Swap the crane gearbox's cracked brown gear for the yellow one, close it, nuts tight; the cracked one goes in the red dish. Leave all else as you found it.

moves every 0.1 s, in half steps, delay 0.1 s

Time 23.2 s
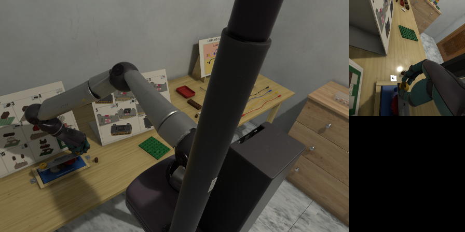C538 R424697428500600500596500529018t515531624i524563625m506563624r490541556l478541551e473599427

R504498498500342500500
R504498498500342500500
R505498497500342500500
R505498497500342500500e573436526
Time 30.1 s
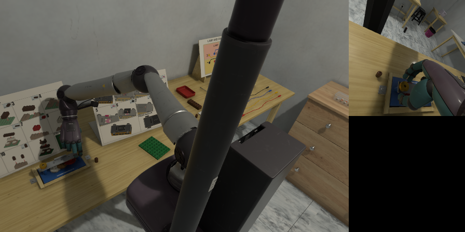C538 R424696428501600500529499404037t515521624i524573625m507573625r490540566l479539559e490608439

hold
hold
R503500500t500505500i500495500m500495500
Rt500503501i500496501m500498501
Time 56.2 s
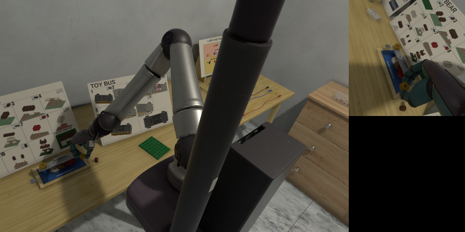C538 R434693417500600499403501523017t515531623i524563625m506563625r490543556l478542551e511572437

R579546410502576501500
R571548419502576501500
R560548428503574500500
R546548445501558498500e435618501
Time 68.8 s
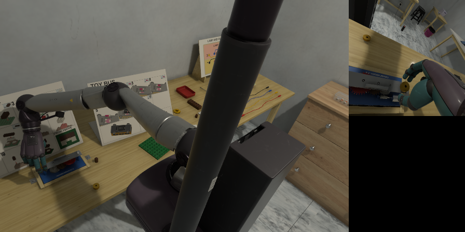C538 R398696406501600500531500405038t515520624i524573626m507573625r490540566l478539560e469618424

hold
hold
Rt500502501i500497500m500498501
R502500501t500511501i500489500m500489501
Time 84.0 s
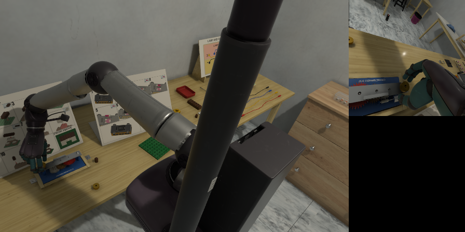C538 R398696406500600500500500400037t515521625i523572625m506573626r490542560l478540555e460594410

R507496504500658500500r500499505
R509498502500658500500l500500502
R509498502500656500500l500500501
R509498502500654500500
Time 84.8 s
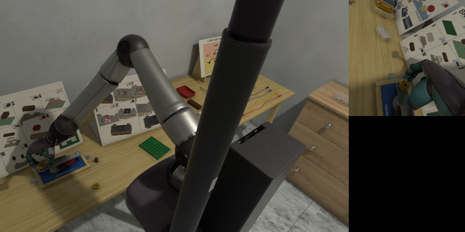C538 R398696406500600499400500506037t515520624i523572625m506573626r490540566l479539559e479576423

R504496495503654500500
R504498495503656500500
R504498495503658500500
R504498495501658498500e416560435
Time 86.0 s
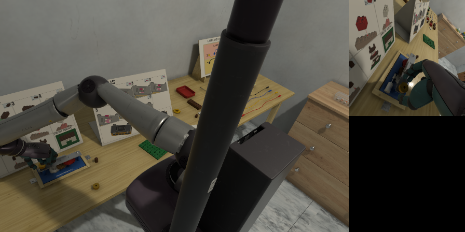C538 R398696406499600500583500555037t515520624i523573625m506573626r490540566l479539559e455604405

R504498501498656499500
R504498501498656499500
R504496501498656499500
R503496500498656499500
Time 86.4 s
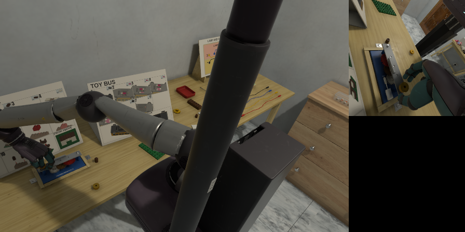C538 R398696406499600500597501476037t515520624i523572625m506573626r490540566l479539559e453616402

R502496501498656499500
R503498503498654499500e602498629
R504498501498624499500
R503496500497580500500
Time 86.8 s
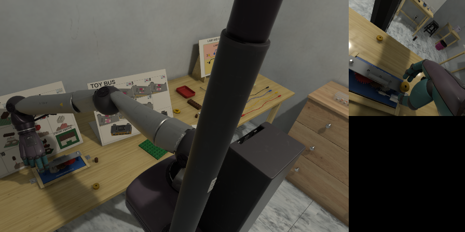C538 R398696406501600501548500413037t515520624i523572625m506573626r490540566l479539559e462618416

hold
hold
hold
R504498501
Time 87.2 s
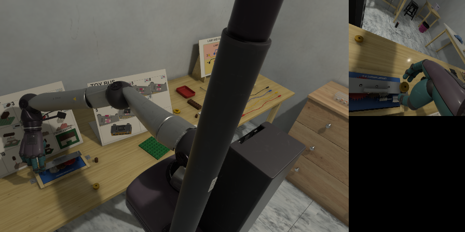C538 R398696406501600499525499403037t515520624i523572625m506573626r490540566l479539559e470618425

hold
hold
Rt500502500i500499500m500497499
R501500498502498501500t500509500i500492500m500491499
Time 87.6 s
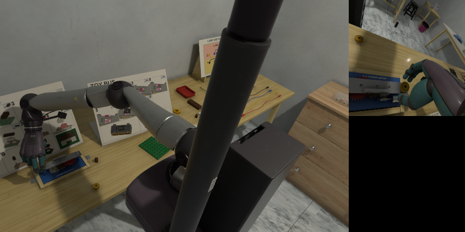C538 R398696406500600499525499403037t515520624i523572625m506573626r490540566l479539559e471618425

Rt500505499i500498500m500497499
Rt500503500i500497500m500497500
R503498500500498500500t500503500i500496500m500496500
R503498500500496500500t500502501i500496500m500496501
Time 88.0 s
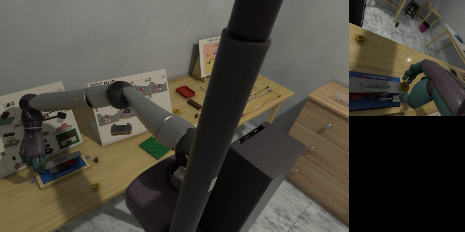C538 R398696406500600500526500403027t515526624i523568625m506567625r490540566l479539559e471618425

R503498500500492500500t500503500i500496500m500496500
R503498500500488500500t500504500i500497500m500501500
R503498500500474500500t500506499m500497499
R503496500500458500500t500510497i499496499m500495498r500500497l500500497
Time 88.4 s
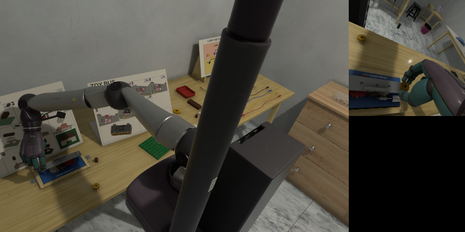C538 R398696406500600500530500405021t516529624i524564626m506565625r490540566l479539559e470618424

R503498497500434500500t501512496i499494498m500492497l501500497
R503498497500412500500t500512496r500500497
R504498498500396500500t500514496i499492497m500491497r500500497l501501498
R504496498500388500500t500516495i499491497l501501498
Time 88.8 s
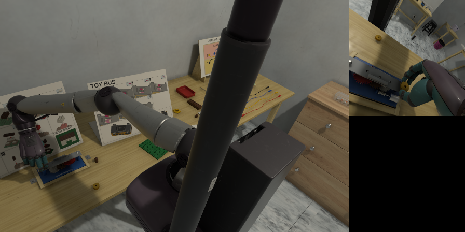C538 R398696406500600500561500420018t516530624i523563625m506563625r490540563l479539556e463619417

R504498498500386500500t500519495m500491497r500500497l500500498
R504498498500386500500t500519494r500500497l500500498
R506498500503384500500l500500498
R506498500503384500500r500501498l500501498
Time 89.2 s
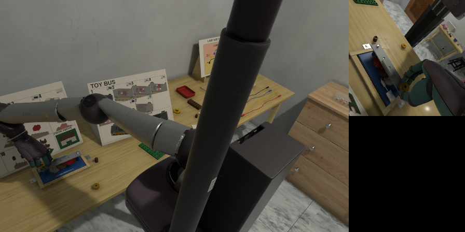C538 R398696406500600499595500468017t516530624i524562625m506563625r490540559l479540553e455620404

R506498500503384500500
R506498500500384500500
R506498500500384500500r500501499l500501499
R506498500500384500500
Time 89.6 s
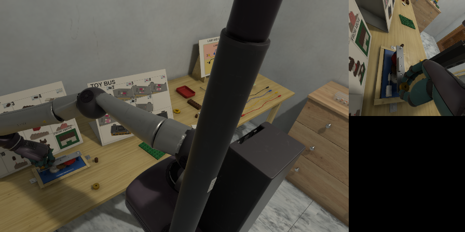C538 R397696406499600500596501529017t516530624i524562625m507563625r490541558l478541552e453613403

R504498498501384498500
R505498497501384498500t500520493i499493498r499501499
R505496497500384500500
R505496497500384500500
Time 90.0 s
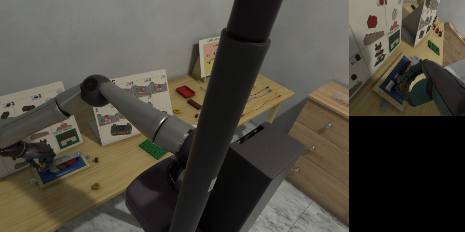C538 R397696406500600500562500578017t516530624i524562625m507563625r490542556l478542551e456604407

R507496498499384502500
R507496498500384500500
R507494498499384502500t500518494m499490496r500501499
R505496497499384502500
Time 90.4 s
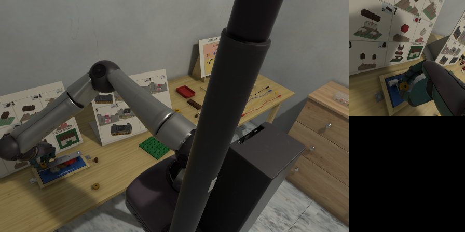C538 R398696406501600500506500600017t516531624i524562625m507563625r490542556l478542551e461594412

R505496497499384502500
R507496498499382502500
R506496500499382502500
R506496500499384502500
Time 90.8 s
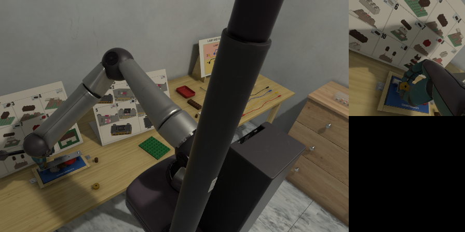C538 R398695406501600500447501585017t516531624i524562625m506563625r490543556l478542551e469586418

R506496500499384502500
R507496498499384502500
R507496501499384502500
R507498501499384502500
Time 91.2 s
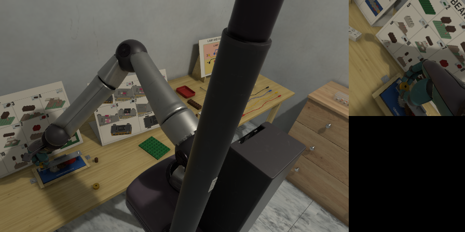C538 R398695406501600500408501539017t516531624i524562625m506563625r490543556l478542551e478580424

R504496501497384503500
R504496501497384503500
R504494501497384503500
R504494501499384502500e450506454
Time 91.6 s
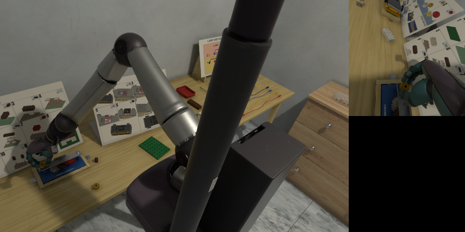C538 R398696406500600500402500479017t515531624i524562625m506563625r490543556l478542551e478574420

R507496501498384499500
R507496501498384499500
R506496500498384499500
R506498500498386499500
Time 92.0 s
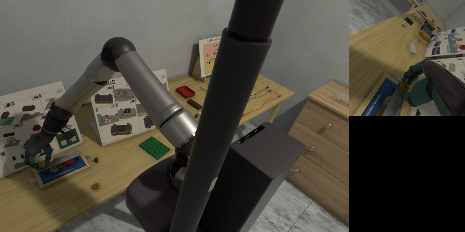C538 R397695406499600500433499426017t515531624i524562625m506563625r490543556l478542551e471576414

R506498500500386497500
R506498500501386498500
R504498498501386498500e444586461
R504498498498386499500
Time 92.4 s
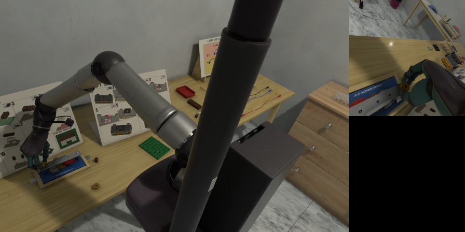C538 R398695406499600500487500401017t515531624i524562625m506563625r490543556l478542551e464586412

R504498498498384499500
R504496498500384497500
R504498498501384498500
R504496498501392498500
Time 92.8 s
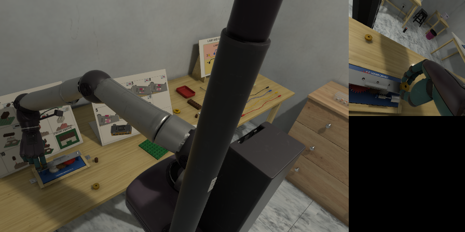C538 R398695406499600500547500412017t515531624i524562625m506563625r490543556l478542551e456599405

R504494498500420497500
R504490498500452497500
hold
Rt501515495i499493498
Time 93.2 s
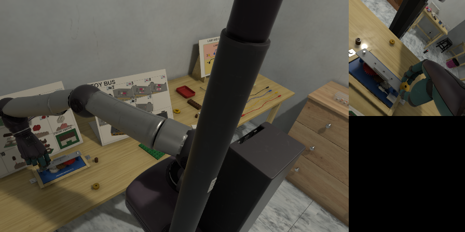C538 R398694406500600500578500438017t515531624i524562625m506563625r490543556l478542551e451608397

Rt501512497i499495499m500492497
hold
hold
R503494500500542500500
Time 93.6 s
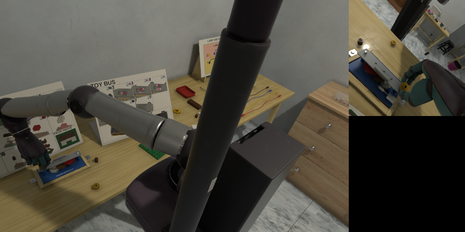C538 R398694406501600500580499439018t515530624i524562625m506563625r490543556l478542551e450608396

R504492498500584500500
R504492501499620502500e544424571
R504492501499634502500t502515495i499494498m500491496
R504490501500640500500t502517495i499493498m500490496
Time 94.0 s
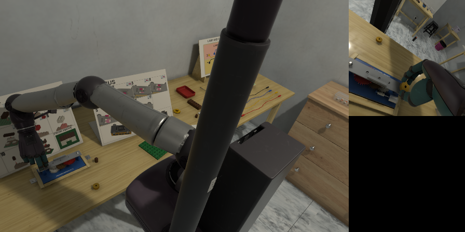C538 R398694406500600500549500413018t515530624i524562625m506563625r490543556l478542551e453603402

R504490501500642500500t502519493i499492497
R504490501500642500500t502519494
R506492502499642502500e566398531
R507492501499642502500m499489495
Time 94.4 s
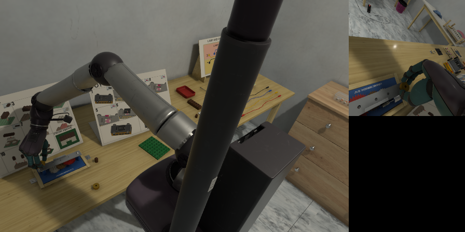C538 R398693406500600500478500402017t515531624i524561625m507563625r490543556l478542551e463587411

R509492502499644502500
R508492499500644500500
R510492498500640500500
R520492486501628498500
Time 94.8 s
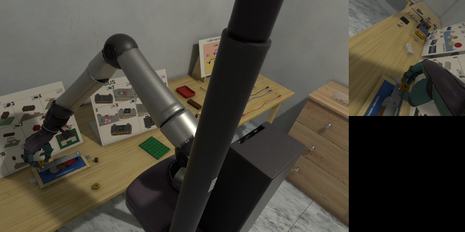C538 R397692406500600499417499444017t515530624i524561625m506563625r490543556l478542551e472573414

R535494469500614497500
R556496448501598496500
R571500432501586498500e564574594
R581512417503580500500e529588568
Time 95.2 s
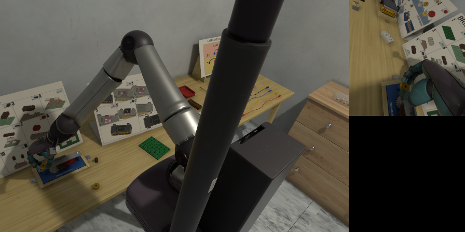C538 R402692401501600499400501501017t515530624i524561625m506563625r490543556l478542551e482572423

R585526409503578503500e488592535
R583538408502578501500e455596509
R581546411502578501500
R574550419502576501500
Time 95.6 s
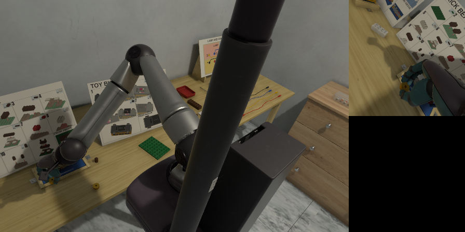C538 R415696387500600499409501542017t515530624i524561625m506563625r490543556l478542551e485586431

R565550429502572501500
R552552447503556500500
R536552465503538500500t503519494e451572468
R521548482501520498500
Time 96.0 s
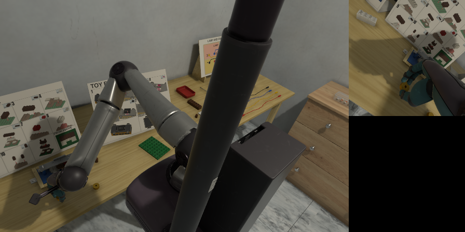C538 R424704376499600499430500571017t515530624i524561625m506563625r490543556l478542551e473600426

R511540491t502513496i498495498m500492497
R505526497
Rm500493497
Ri499495499
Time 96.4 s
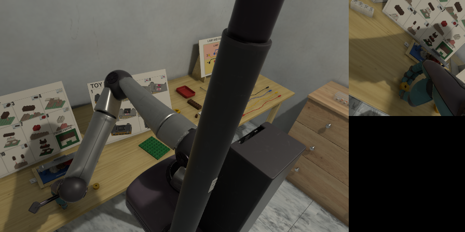C538 R425710375500600500434500575017t516530624i523562625m506563625r490543556l478542551e469607424

hold
hold
Rt501507499i500497499m500496499
R503498500t500499500i500500499m500499500
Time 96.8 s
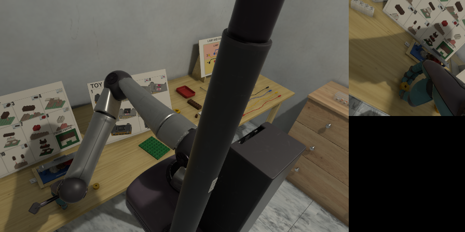C538 R425710375500600500434500575018t516530624i523562625m506563625r490543556l478542551e469607424

Rt500498500i500502500m500502500
Rt500496500i500504500m500504500
Rt500494500i500507501m500508500r500499502l500499501
Rt499495500r500497503l500500503
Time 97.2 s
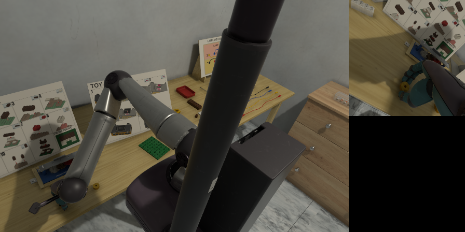C538 R425710375500600500434500575024t516526624i523565625m506566625r490543556l478542551e469607424

Ri500504500m500504500r500498506l500499504
Rr500499504l501497504
R501488498l501498505
R503468500i500501500r500500502
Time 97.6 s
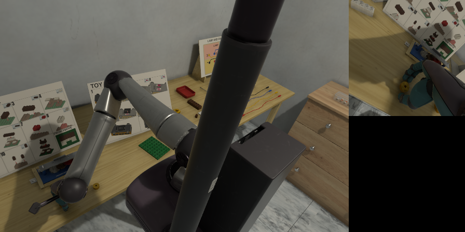C538 R425710375500600500434500575034t515522624i523571625m507572625r490540561l478539556e469607424

R498446511r500500502
R491432532r500500502l500500502
R478428558r500500502e551436536
R469430587r500500502e565434541
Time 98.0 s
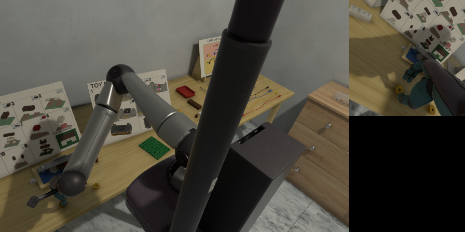C538 R425703377500600500434500575034t515522624i523571625m507572625r490540564l478539559e471602425

R459434608r500500502e575436545
R455440621l501500500e576440540
R453450626e572452536
R453464629e563466531
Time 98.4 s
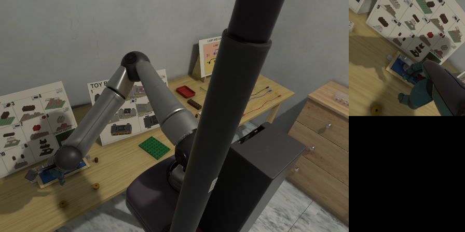C538 R418693393500600500434500575034t515522624i523571625m507572625r490540566l479539560e481592431

R456478623e550484525
R459490613
R467504596
R475522571
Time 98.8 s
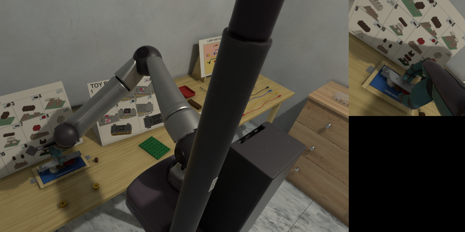C538 R411690412501600499434501575034t515522624i523571625m507572625r490540566l479539560e490588435

R485536545
R493540523
R498534509502502501500
hold
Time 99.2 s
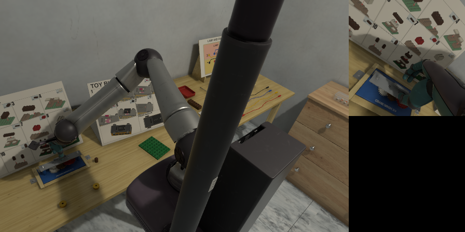C538 R408695419500600500434501575034t515522624i523571625m507572625r490540566l479539560e491591437

hold
hold
hold
R504498501
R506498502
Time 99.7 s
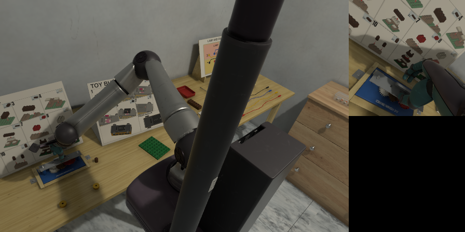C538 R408697419500600500435500576034t515522624i523571625m507572625r490540566l479539560e490593437

hold
hold
hold
hold
Rt500505500i500496500m500495500
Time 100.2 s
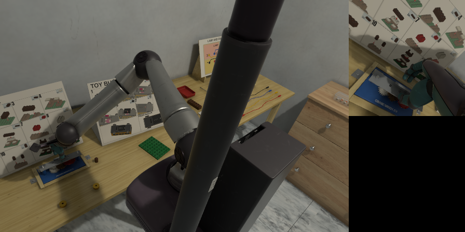C538 R409697420500600500435500576034t515522624i523571625m507572625r490540566l479539560e490593437

hold
Ri500495500m500495500
Rt500504500i500496500m500495500
Rt500504500i500496500m500495500
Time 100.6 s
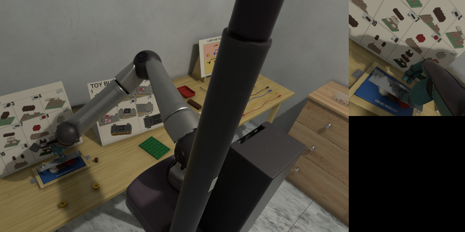C538 R409697420500600500435500576024t515527624i523566625m506566625r490540566l479539560e490592437

Rt500504500i500495500m500495500
Rt499504500i500495500m500495500
Rt499504500i500495500m500495500
Rt500504500i500495500m500495500
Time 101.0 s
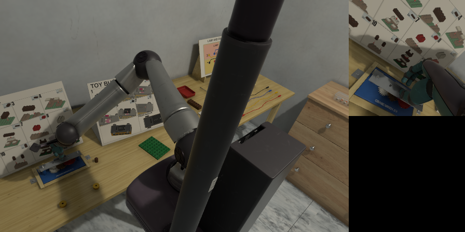C538 R409697420500600500435500576013t515532624i523561625m507560625r490540566l479539560e490592437

Rt500504500i500495500m500495500
Rt500504500i500495500m500495500
Rt500505500i500495500m500494500
Rt500501500i500497500m500499500
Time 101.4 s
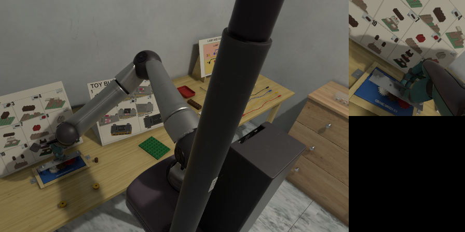C538 R409697420500600500435500576004t515536625i524555626m507554626r490540566l479539560e490593437

Rt501507497i499497498m499497497r500500499l500500499
Rt501514495i499495497m499494496r500500497l500500497
Rt502518493i498494497m499492496l501500497
R503494500r500500497
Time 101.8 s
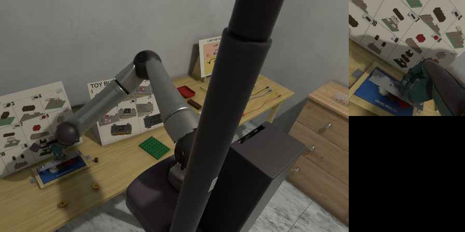C538 R409697419500600500435500576002t515537624i524554625m506554625r490540564l479539558e490593437

R503488500i498493497r500500497l501501497
R503478500
R503472500i499492497m500491495r500500497l500500498e511486502
R501466498r500501497l500500498
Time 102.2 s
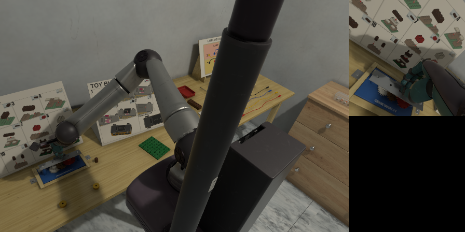C538 R409696420500600500435500576001t515538624i523554625m506554625r490540561l479540555e490592437

R503466500
R503470500m498492496r500501498l500501498
hold
hold
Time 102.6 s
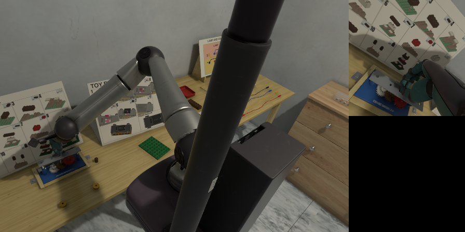C538 R409691419500600500435500576001t515538624i524554625m506553625r490541558l479540553e492589437

Rt501516494r500501499l500501499
hold
hold
R515494486r499501499
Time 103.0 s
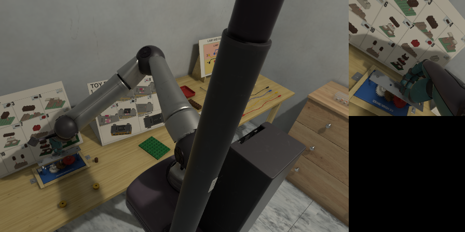C538 R409690419500600500435500576001t515538624i524554625m505553625r490542557l478541552e492588437

R528490471
R548492449e507490501
R562500432e504496501
R571522422e495514503
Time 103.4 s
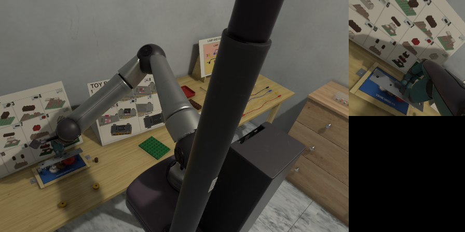C538 R413689415500600500435500576001t515538624i524554625m505553625r490543556l478542551e493586436

R571546422500498500500e482532500
R562566432e473552500
R549576447e470562501
R534576464e472566499
